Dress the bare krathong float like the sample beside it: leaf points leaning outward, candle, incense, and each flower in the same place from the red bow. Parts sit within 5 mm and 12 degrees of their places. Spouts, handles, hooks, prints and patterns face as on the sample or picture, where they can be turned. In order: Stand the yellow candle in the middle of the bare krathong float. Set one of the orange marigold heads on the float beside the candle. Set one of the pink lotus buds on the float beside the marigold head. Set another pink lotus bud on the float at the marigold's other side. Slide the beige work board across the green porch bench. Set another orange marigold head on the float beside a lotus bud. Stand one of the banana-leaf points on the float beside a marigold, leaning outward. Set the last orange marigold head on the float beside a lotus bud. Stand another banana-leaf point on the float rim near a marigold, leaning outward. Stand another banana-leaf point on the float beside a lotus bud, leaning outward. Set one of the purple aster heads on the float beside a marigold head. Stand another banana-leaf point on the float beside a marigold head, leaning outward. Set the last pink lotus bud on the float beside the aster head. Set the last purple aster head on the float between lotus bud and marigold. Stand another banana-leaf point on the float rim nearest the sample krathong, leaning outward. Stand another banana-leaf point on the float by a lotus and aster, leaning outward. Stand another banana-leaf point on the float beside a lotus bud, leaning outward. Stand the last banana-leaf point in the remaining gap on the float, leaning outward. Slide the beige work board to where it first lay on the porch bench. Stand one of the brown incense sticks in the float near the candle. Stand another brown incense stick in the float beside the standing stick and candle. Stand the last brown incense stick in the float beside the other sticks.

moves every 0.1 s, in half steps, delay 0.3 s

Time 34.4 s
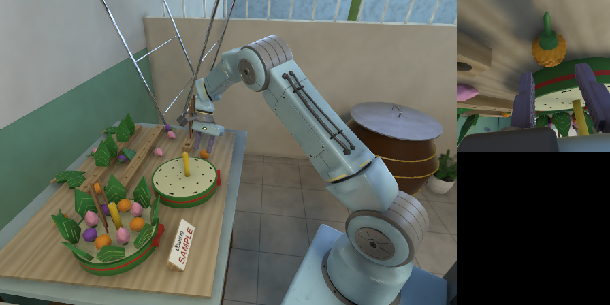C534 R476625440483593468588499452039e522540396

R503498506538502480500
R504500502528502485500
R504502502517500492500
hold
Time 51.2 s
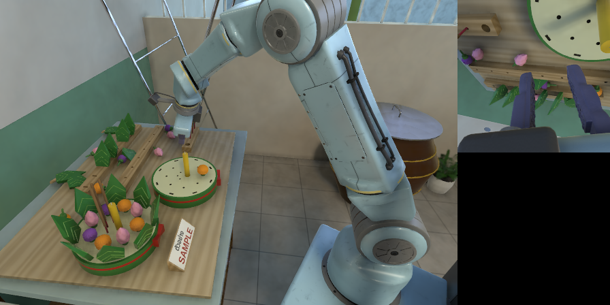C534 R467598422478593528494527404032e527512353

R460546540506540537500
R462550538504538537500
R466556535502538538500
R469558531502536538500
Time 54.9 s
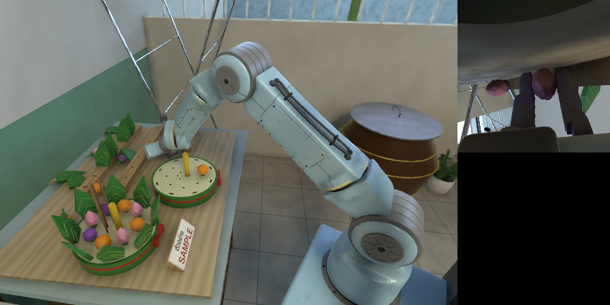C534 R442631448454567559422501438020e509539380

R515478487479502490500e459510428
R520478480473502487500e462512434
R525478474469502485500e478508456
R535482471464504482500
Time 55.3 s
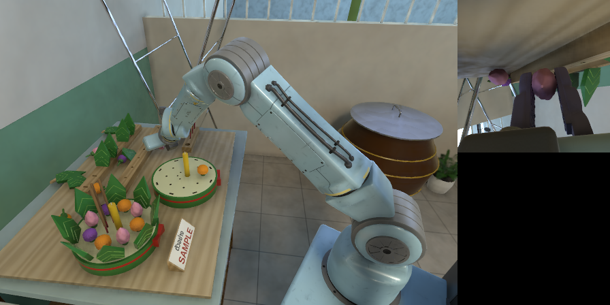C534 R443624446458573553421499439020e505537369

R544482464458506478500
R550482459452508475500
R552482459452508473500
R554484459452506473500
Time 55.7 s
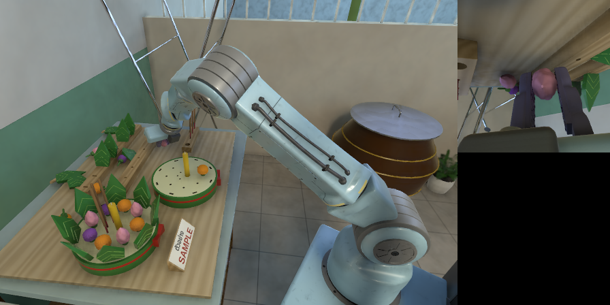C534 R449620441467588535420494441020e500538359

R552482457452506473500
R552482457453506471500
R552484457453506471500
R554486457453506471500
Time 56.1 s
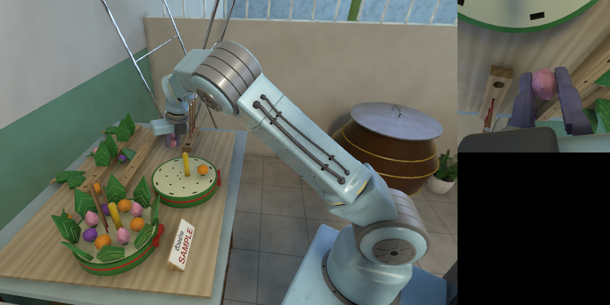C534 R460616432486599504415490448020e502537362

R554488457455506469500
R552492457455506469500
R548500461457504470500
R539512470466504475500
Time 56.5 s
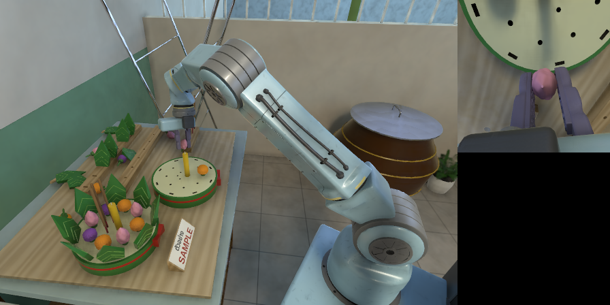C534 R471612422506595470411491455020e505537369

R524524482477502484500
R513522491487500491500
R504512498
R500502500498500500500
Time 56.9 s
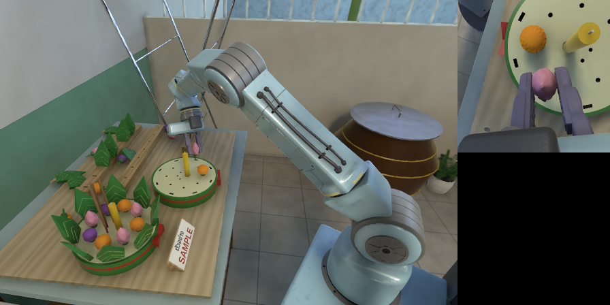C534 R481612414523579444408498460020e506541376

R500500500
hold
hold
R498502502
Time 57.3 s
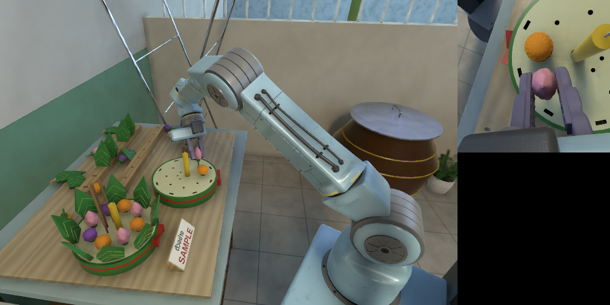C534 R482615413526575439408500461020e505543379

R496506500
R498508498
R500510498
R500510500
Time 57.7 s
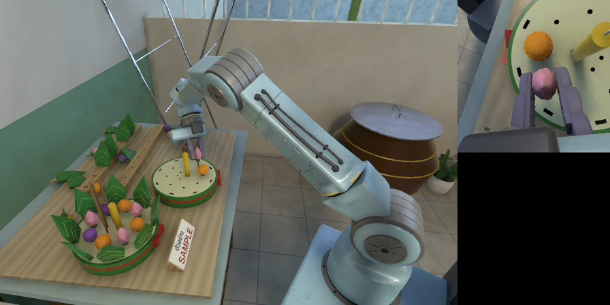C534 R482615413526575439408499461020e505543379

R500508500
hold
hold
R500508500
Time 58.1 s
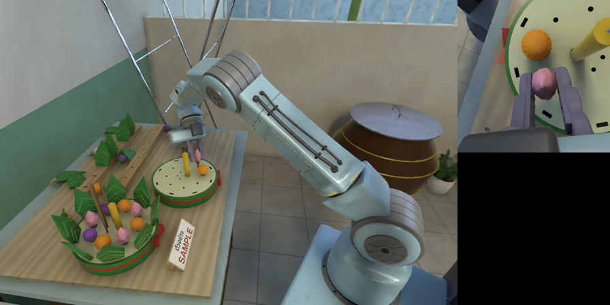C534 R482617412526575439408499461020e504544379

R500510500
R500512498
R502512498
hold
R500506500
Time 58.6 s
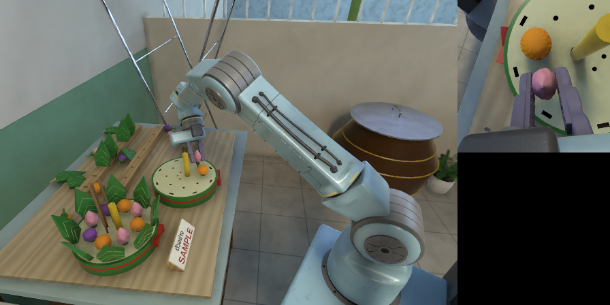C534 R482617413526575438408499461020e504545379

hold
hold
hold
hold
hold
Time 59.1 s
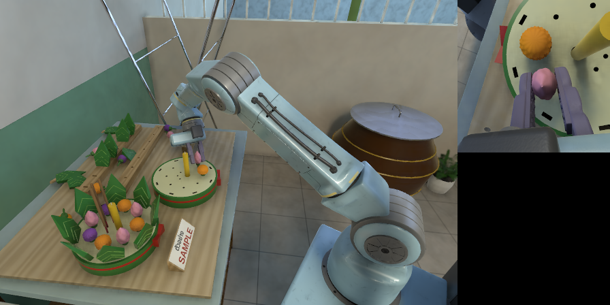C534 R482618412526574438408499461020e504545379

R500508500
R500514500
R500518500
R500518500
R500514500
R500510500502500500511
R504508500
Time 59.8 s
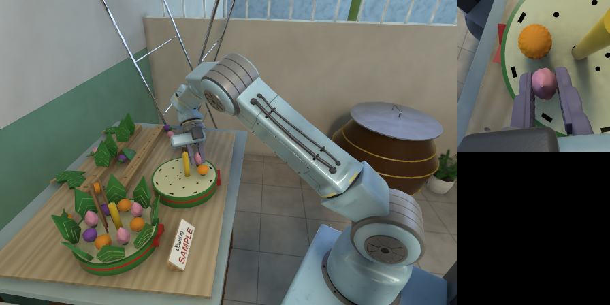C534 R482620413526574438408499461020e503546379

R504504500
hold
hold
hold
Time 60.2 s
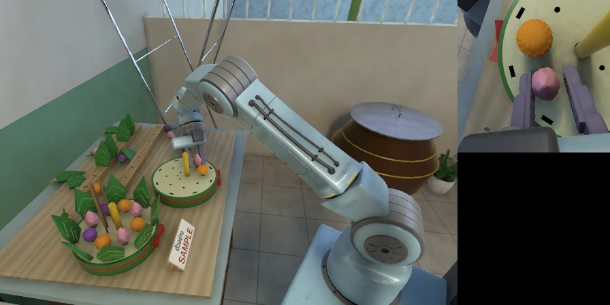C534 R482622413526575439408499461031e503547379

hold
R502500500
R504496504
R496482516
R489464529
R491446529508498505500
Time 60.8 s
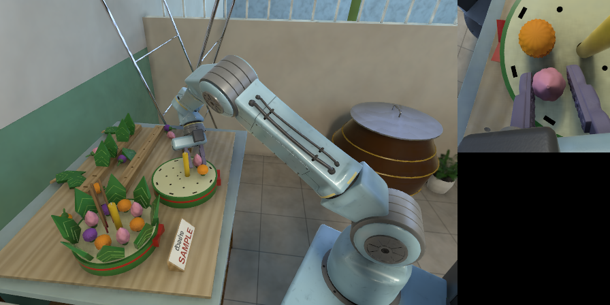C534 R483622413526575439408499461032e503547379

R497434526517496512500
R500428522528492521500
R499432528538490526500
R490438541541490528500
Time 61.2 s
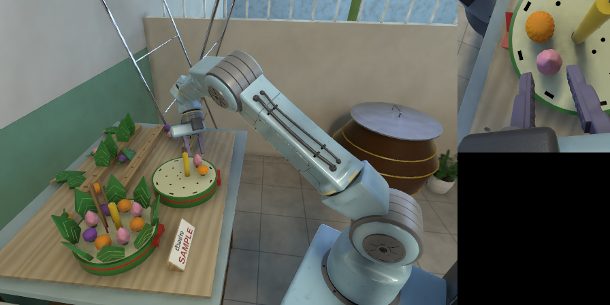C534 R481613418524578442409498460031e505545382

R478452556543488528500
R467476569546486527500e512478483
R457496574546486525500
R450514576546486525500
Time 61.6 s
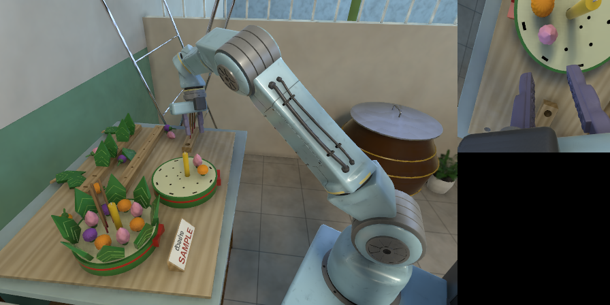C534 R480598426510594468413493452032e511533373

R451526572548486523500
R453534570550486523500
R451540568548486521500
R454544564548486519500
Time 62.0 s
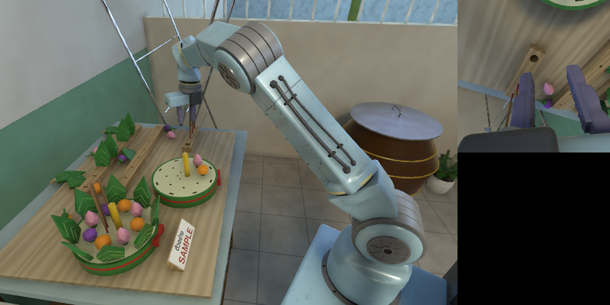C534 R470598442493600502420496441032e511531371

R454548560550486519500
R459550554550488519500e474528497
R463550549549490517500e475532506
R470550541541492512500e495524528
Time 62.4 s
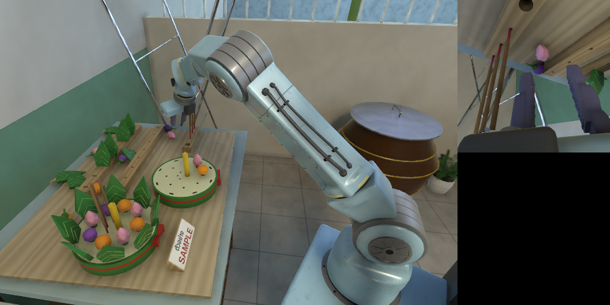C534 R460606457477591536426507433031e507534369

R476548536533492509500e517514554
R479544530523494506500e522514562
R484544525512498503500
R486534517
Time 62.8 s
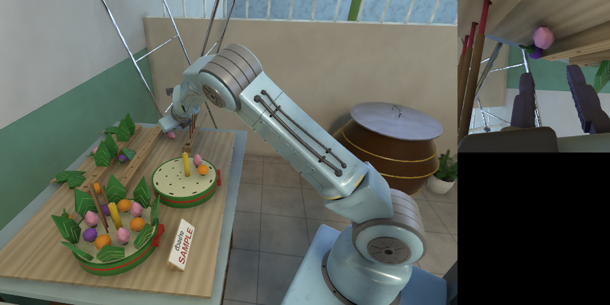C534 R452616467464571560429521433031e504540371

R493518509
hold
hold
hold
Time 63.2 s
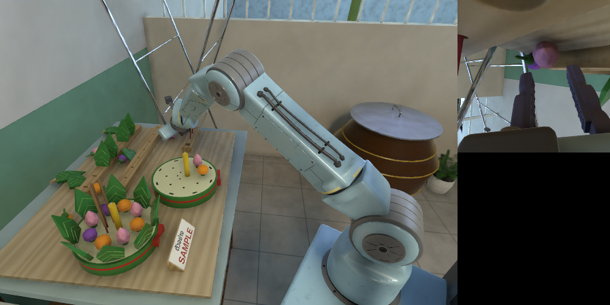C534 R449624472462565565430525434032e506544381

R493512511502496500500
R488524523502494500500
R485528527502496500500
R484522521
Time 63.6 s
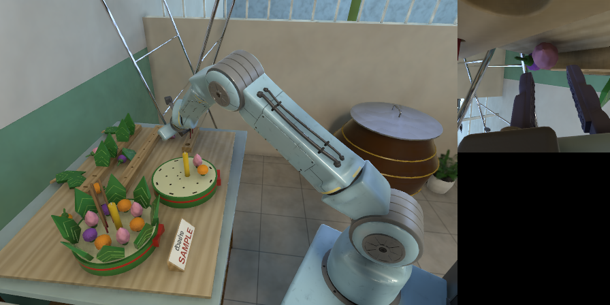C534 R449624472461565565430525433031e506545382

R491514513
R497506506
R500502502
hold
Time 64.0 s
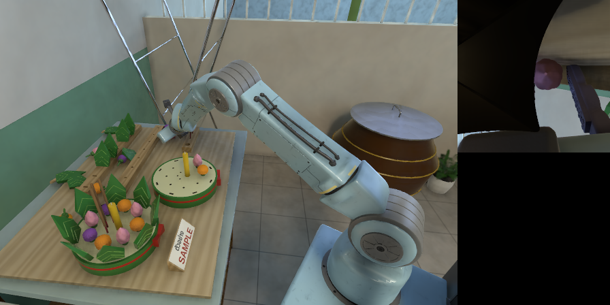C534 R446629477460564565432526432031e505551388

R500502502500500500500
R500502500500500500486
hold
hold
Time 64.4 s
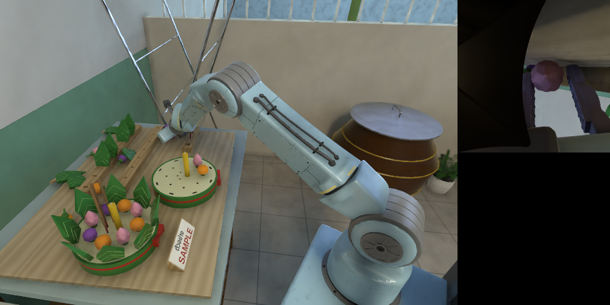C534 R446629477459564565432526432031e505552388

hold
hold
hold
hold
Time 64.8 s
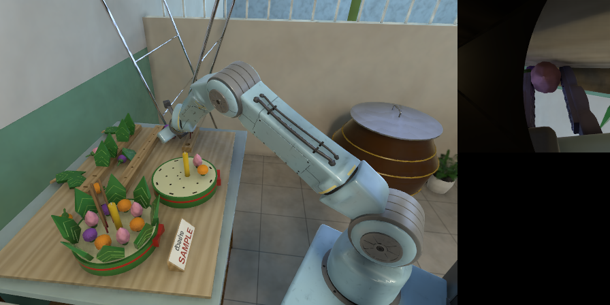C534 R446630477459564565432526432024e505552388

R500500500500500500494
hold
hold
hold
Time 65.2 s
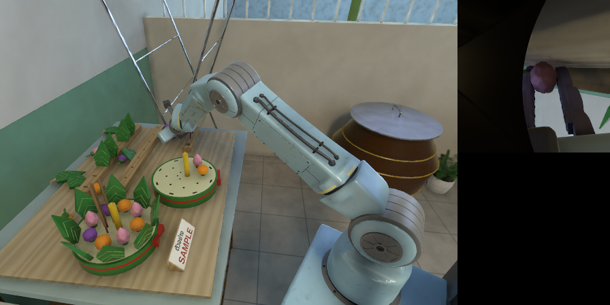C534 R446630477459564565432526432021e505552388

hold
R500500500500500500506
R500494500
R500478500
R500458498
R503440492502496496500
R506432482505492490500
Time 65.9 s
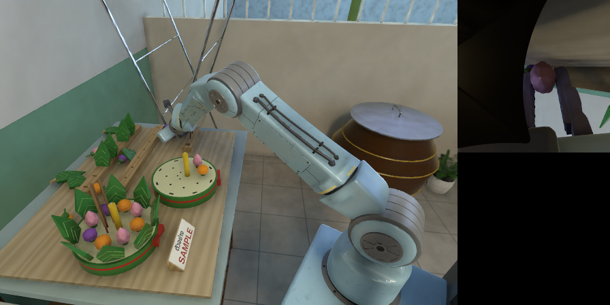C534 R446629477459564565432526432020e505552388

R511436471510484479500
R516448461515474469500
R522456456517468466500
R527460454518468464500
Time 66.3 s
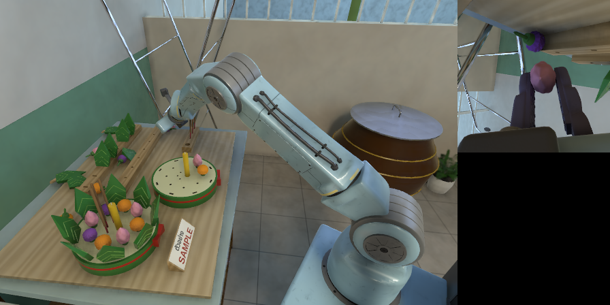C534 R447615475460564565436531429020e504546381

R527466448518468464500
R529472447518466464500
R531474447518466462500
R528478444518466462500
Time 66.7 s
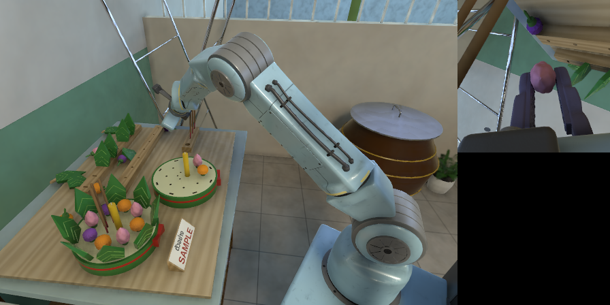C534 R452606465462566564465554424020e508535371

R526482440518466462500
R528484442518466464500
R526486440518466464500
R528488440516466463500
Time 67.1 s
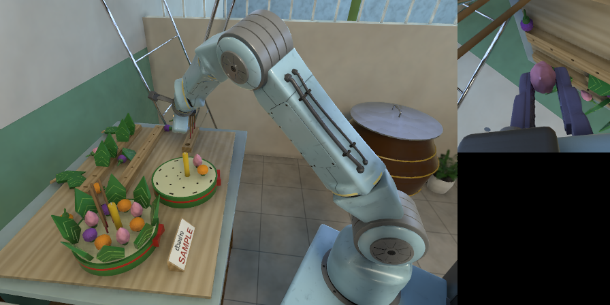C534 R458600452464568564504569428020e513525361

R526490438516466463500
R526494436516464463500
R524496436516464463500
R524496436516464463500
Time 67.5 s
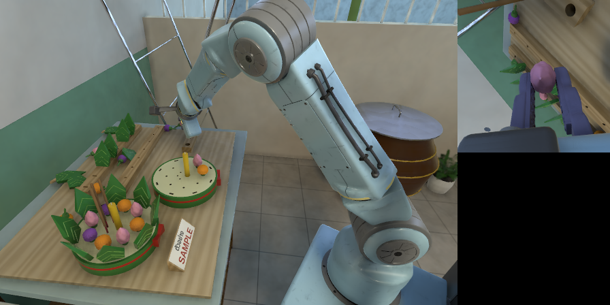C534 R464597439466569564541572443020e518518350

R522500436516466463500
R524502436516464463500
R522506436513464465500
R520510436513464465500
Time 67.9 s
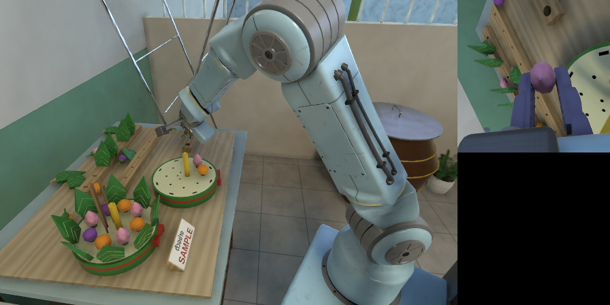C534 R470596425468571563572561468020e522514338

R518514435514464463500
R516518435514464463500
R514526439513464465500
R510534443513464465500
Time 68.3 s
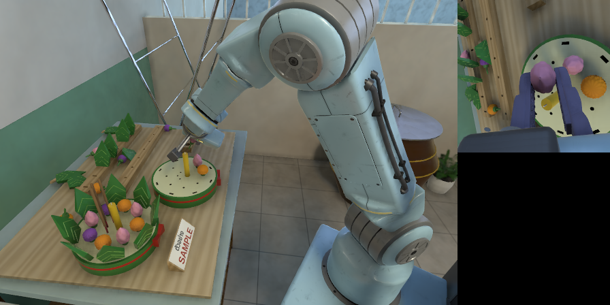C534 R475598411470572562591541497020e526512326

R503544452513466465500
R500550462511470469500
R498550478506480480500
R499544490503488490500
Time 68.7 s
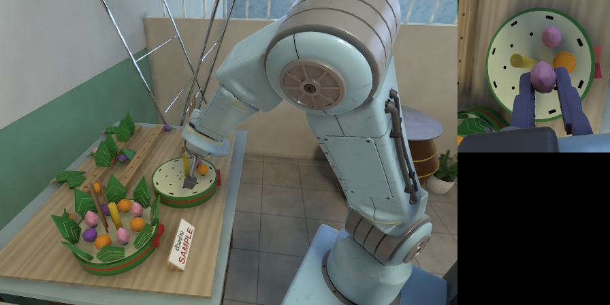C534 R477604398473573562596513526020e526514315

R498526496
R500508498
hold
hold
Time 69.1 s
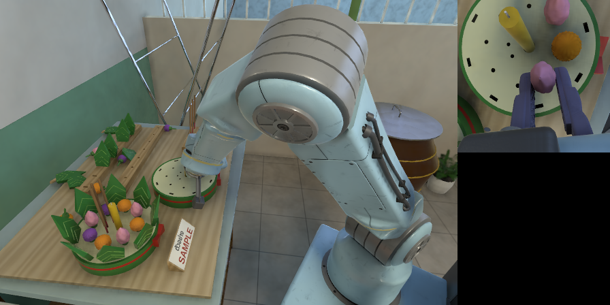C534 R477614393474574562592499539020e519520310

R502498500
R504498500
R504502500
R502506500
R500508502
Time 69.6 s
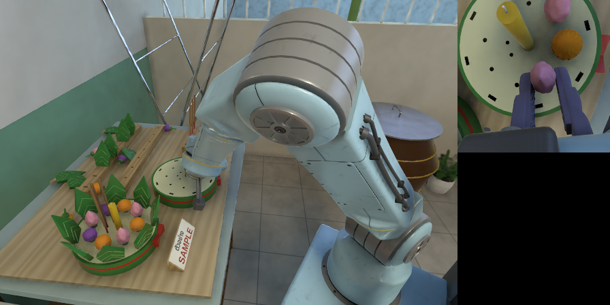C534 R477614393474574562592499539020e519520310

R500510502
R500510502
R500508500
R500506500
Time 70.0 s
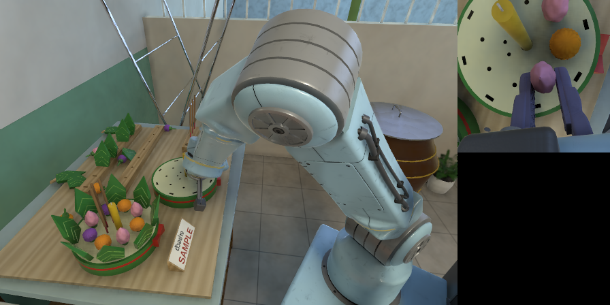C534 R478615393474574562592499539020e518521310

hold
hold
hold
hold
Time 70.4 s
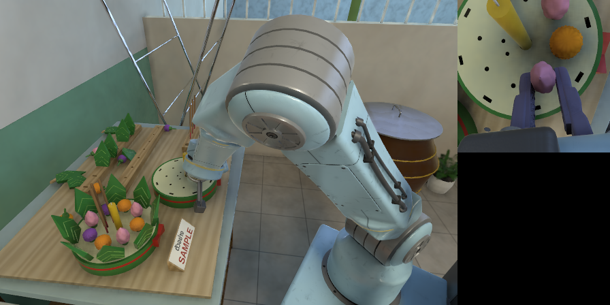C534 R478617393474574562592499539020e517522310

hold
R500510502
R500518500
R500524500
R500524500
R500518500
R500512500498500500511
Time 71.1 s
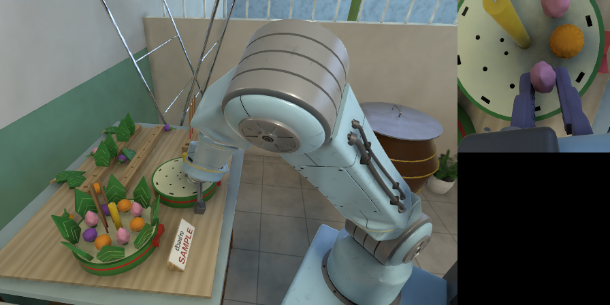C534 R478618393474574562592499539020e516523310

R498508500
R494504499
hold
hold
